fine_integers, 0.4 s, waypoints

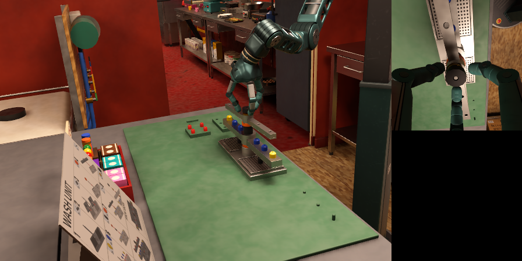R 173 535 1066, -1 0 -100, -98 -21 1, 43, tips 0 -30 152, 26 15 152, -26 15 152. Base. Camera -399 1629 1487, 54 -76 -37, -83 -55 -9
17350,53480,106581,24346,-19739,-37,4310,0,-3037,15233,2554,1475,15182,-2572,1485,15219,0,0,0

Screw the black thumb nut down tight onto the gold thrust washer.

17503,53475,106560,30366,-8221,-5,3416,0,-2537,15233,2254,1275,15182,-2172,1285,15219,26,0,2
